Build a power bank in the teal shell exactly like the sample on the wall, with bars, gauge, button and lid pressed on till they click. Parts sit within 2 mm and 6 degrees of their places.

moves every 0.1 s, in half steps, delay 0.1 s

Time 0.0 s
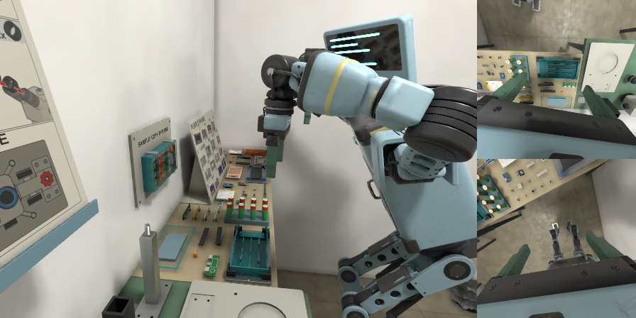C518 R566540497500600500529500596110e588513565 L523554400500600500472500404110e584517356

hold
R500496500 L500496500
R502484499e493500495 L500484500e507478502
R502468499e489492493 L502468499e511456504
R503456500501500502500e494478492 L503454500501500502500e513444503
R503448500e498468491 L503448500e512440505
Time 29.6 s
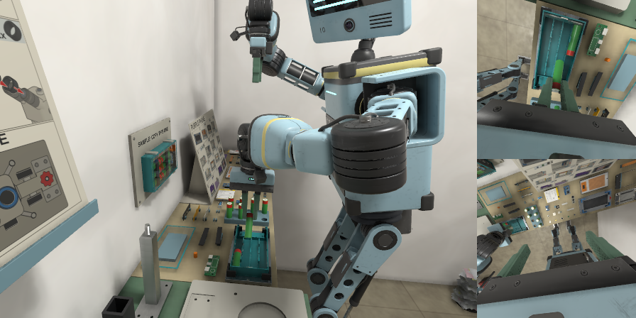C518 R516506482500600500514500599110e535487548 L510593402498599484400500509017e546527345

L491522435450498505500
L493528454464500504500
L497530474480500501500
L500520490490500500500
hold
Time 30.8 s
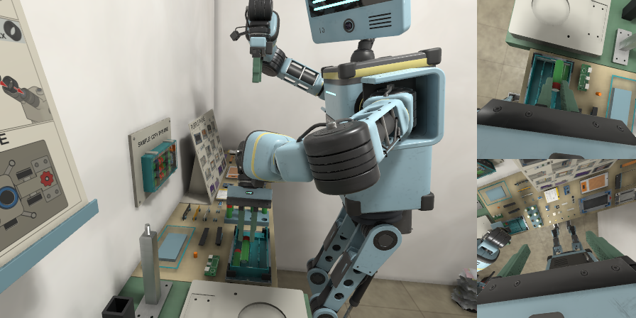C518 R516506482500600500514500599110e535487548 L508600390495587452400500509017e541530349

L501520502489498499500
L501522502492500499500
L501522502
L500518500
L500510500
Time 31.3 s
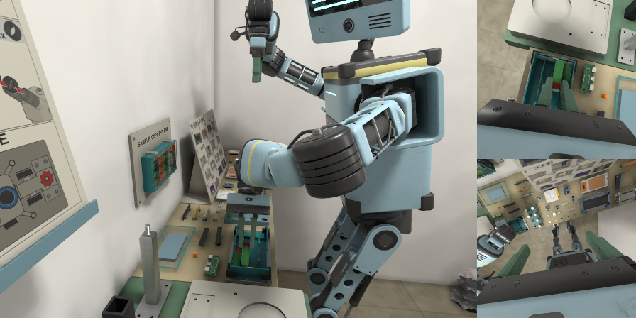C518 R516506482500600500514500599110e535487548 L508605390496584446400501508017e537533352

hold
hold
L500500500500500500510
L500500500500500500506
hold
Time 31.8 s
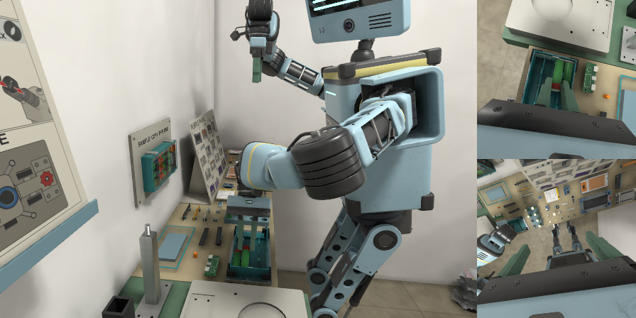C518 R516506482500600500514500599110e535487548 L508606390496584446400501508027e537534353

hold
hold
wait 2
L499492506503500500504
L499484514510500500500
L498484533526500497500
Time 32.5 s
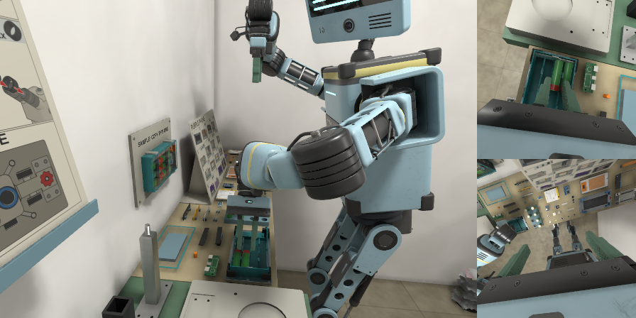C518 R516506482500600500514500599110e535487548 L508605391496585447400501508027e538533352

L499486552543500496500
L498488564550500495500
L498490567552500494500
L498490567553500495500e523488481
L498488567553500495500
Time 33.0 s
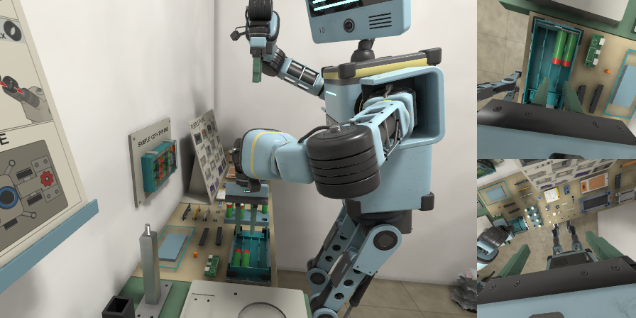C518 R516506482500600500514500599110e535487548 L508602404500598481400501508027e542531348

L496488568553500495500
L499490568553502495500
L498486567553502495500
L498486567555500494500
L498488567555500494500
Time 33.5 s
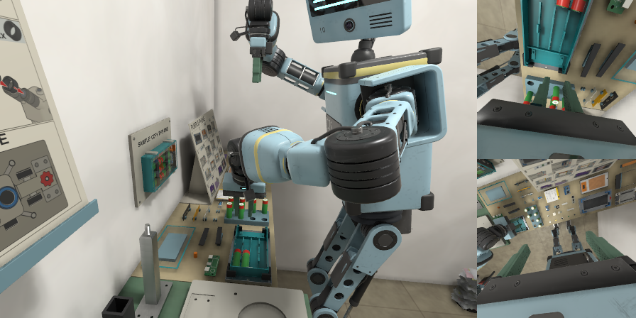C518 R516506482500600500514500599110e535487548 L506598425503594535400500509027e548532344

L497490562550500495500
L495496548539500497500
L497502531527500498500
L499502514
hold
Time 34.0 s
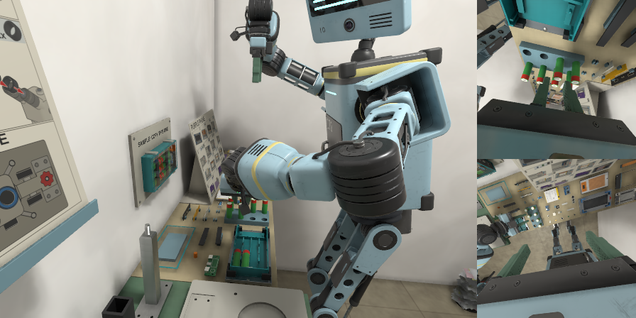C518 R516506482500600500514500599110e535487548 L505597437505576565400499509027e549536344

hold
hold
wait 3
L500512500
L500524500
L500530500
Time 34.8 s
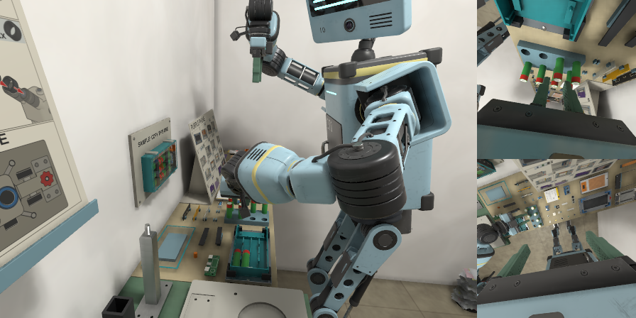C518 R516506482500600500514500599110e535486548 L505599437505575566400499509027e549536344

L497526500499500498500e492504506
L498516501
hold
hold
L500498500500500500473
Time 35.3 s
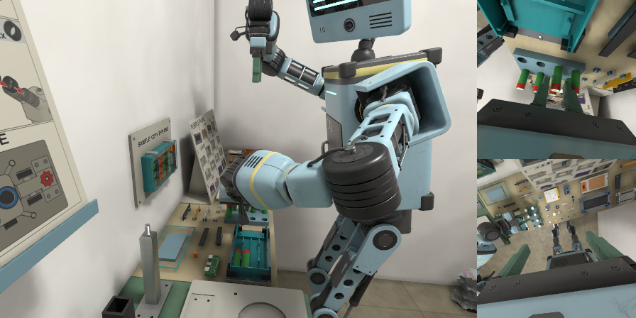C518 R516506482500600500514500599110e535486548 L505603437506575565400500509027e548538345

hold
L499500498
hold
hold
hold
L500484500
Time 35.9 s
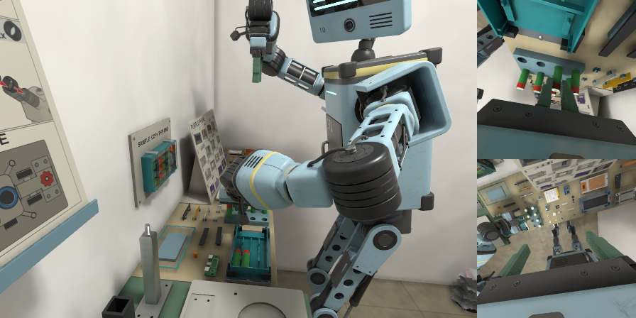C518 R516506482500600500514500599110e535487548 L505603437506575565400500509017e548538345

L502466496497500503500
L503456479484500503500
L508458457468500503500
L510470440457500504500
L512486430448500506500
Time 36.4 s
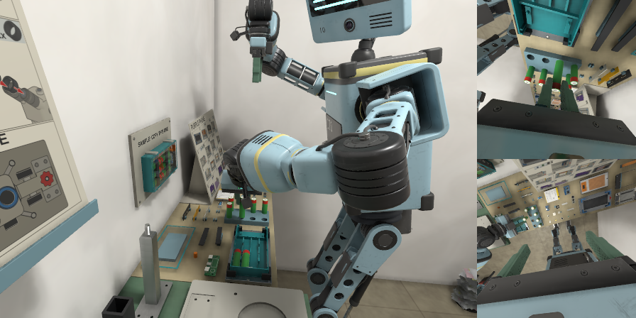C518 R516506482500600500514500599110e535486548 L507593429504587548400500509017e550531342

L511496426444500505500
L510500424444500505500
L510502424445500506500
L512504423445500506500e485488507
L513506425444500505500
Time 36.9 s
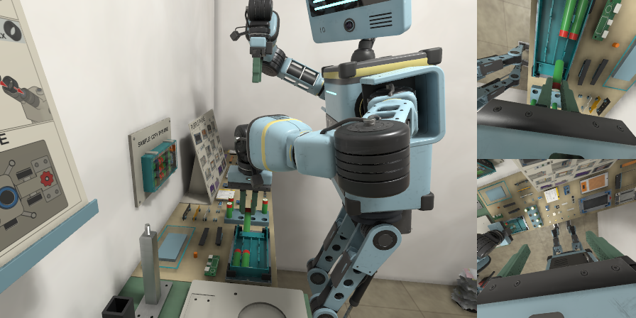C518 R516506482500600500514500599110e535487548 L510593408500600499400500509017e548527343

L511506426444500505500
L510512427445500506500
L511522431448500506500
L509528451464500504500
L504528476480500501500
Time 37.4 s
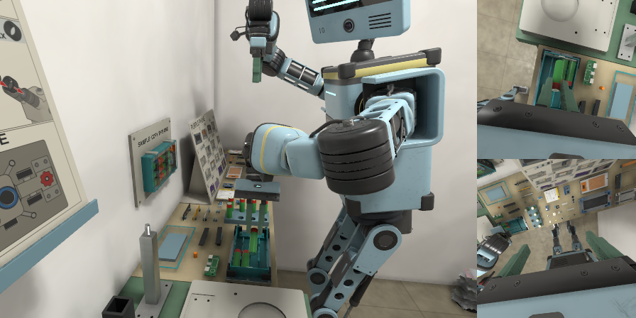C518 R516506482500600500514500599110e535487548 L513596391496590457400499509017e545528345

L502520490
hold
hold
hold
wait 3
L501508502494500499500
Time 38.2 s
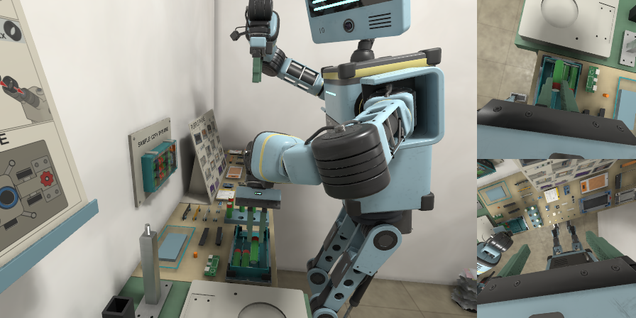C518 R516506482500600500514500599110e535487548 L514600389496588452400500509017e543530347

L501516502490498500500
L501522502488498502500
L501524502490500500500
L501522502
L500518500
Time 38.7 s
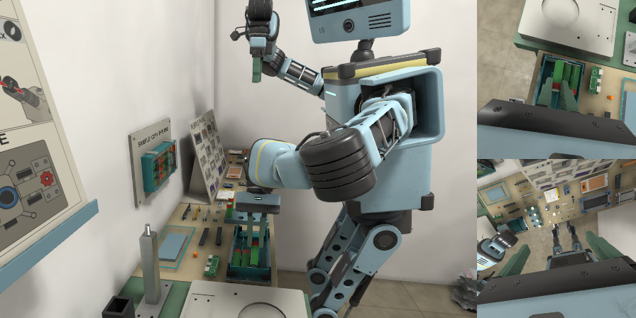C518 R516506482500600500514500599110e535487548 L514605390496583445400501508017e539534351

L500510500
L500504500
hold
hold
L500502500502500499510
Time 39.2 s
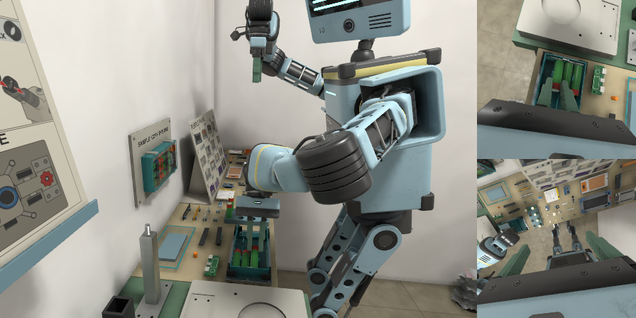C518 R516506482500600500514500599110e535487548 L514607389496583444400501508017e539535351

L500502500502500499506
hold
hold
hold
hold
L498490504503500500500
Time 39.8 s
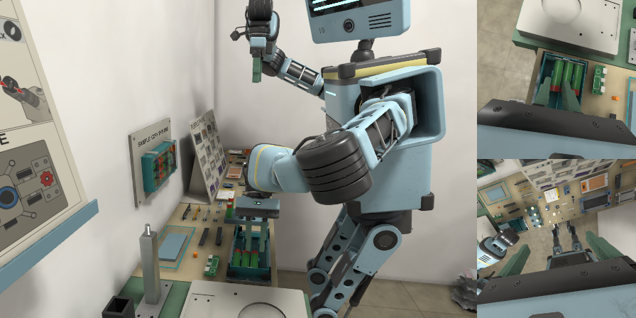C518 R516506482500600500514500599110e535487548 L514607389497583445400501508023e539535351

L496482511508500501504
L490482532524500498500
L482486551540500495500
L477488563547500495500e511478485
L478490567552500494500e513484487
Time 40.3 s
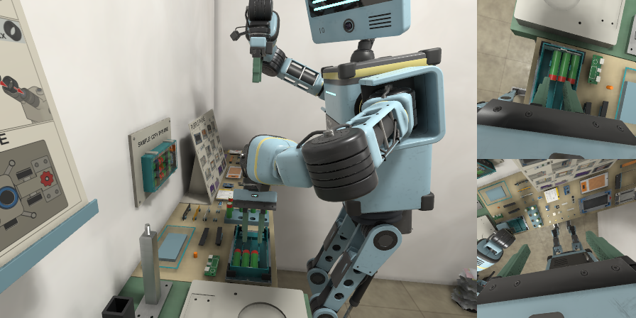C518 R516506482500600500514500599110e535487548 L511603398498594465400501508027e541531348

L476488572555500494500
L478490570555500494500
L476488572555500494500
L476488572555500494500
L476488572555500494500
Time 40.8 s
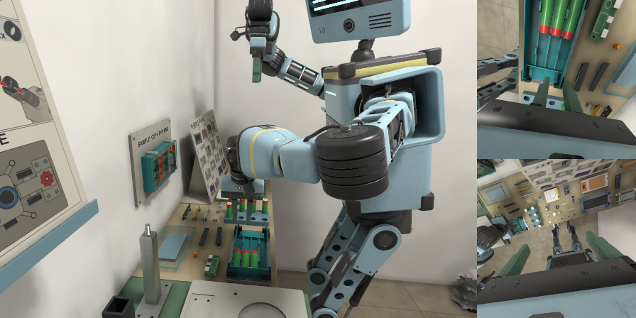C518 R516506482500600500514500599110e535487548 L504600417503599515400501508027e544531346

L478488570555500494500
L478488570554500497500
L477490566551500496500
L481496549539500497500
L488502533526500497500
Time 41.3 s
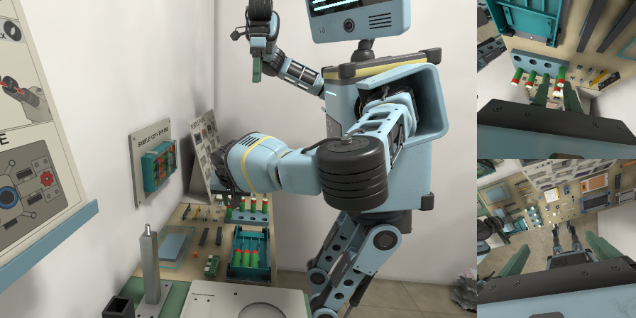C518 R516506482500600500514500599110e535487548 L497596436506580559400501509027e544537348

L496502517514500499500e498504504
hold
hold
hold
L500502500
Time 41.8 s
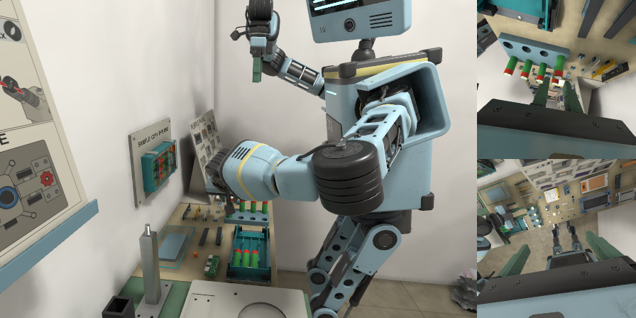C518 R516506482500600500514500599110e535487548 L496597438506575566400500509027e544538348

hold
hold
L499512498498500501500
L496524498
L496530498
L499526498
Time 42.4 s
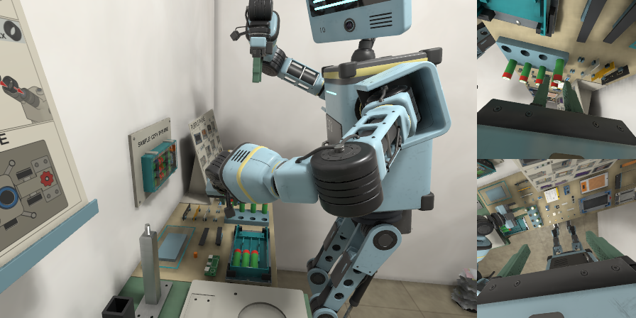C518 R516506482500600500514500599110e535487548 L496600438506575566400500509027e544539349

L500516500
L500504500
hold
L500500500498500501473
hold
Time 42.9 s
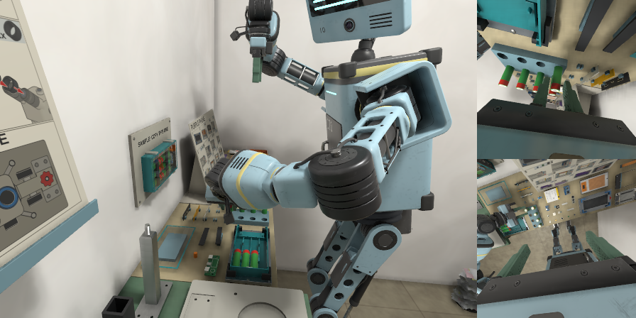C518 R516506482500600500514500599110e535487548 L495603438506575566400500509026e544540349

hold
hold
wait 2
L500482500
L502466496497500500500
L511458478486500501500
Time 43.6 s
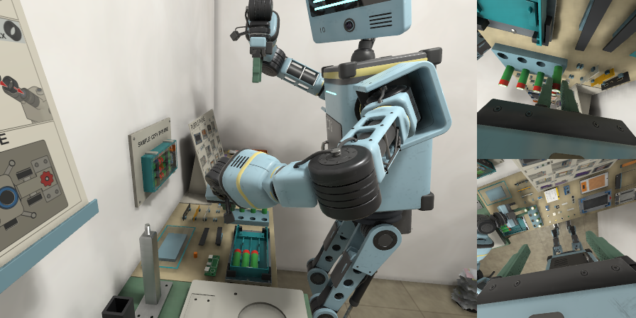C518 R516506482500600500514500599110e535487548 L495601438505576565400499509017e544539348

L520460455468500503500
L529470437457500504500
L534486428450500505500
L535496422444500505500
L535498420443500506500
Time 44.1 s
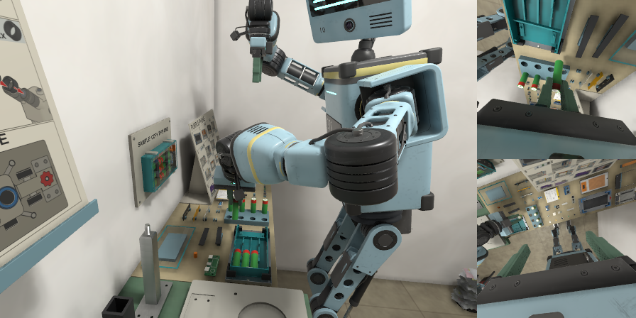C518 R516506482500600500514500599110e535487548 L503593424503594535400499509017e547529344

L535500420443500506500
L536504421444500505500e497486500
L536506421445500506500
L533508421445500506500
L535516422444498505500
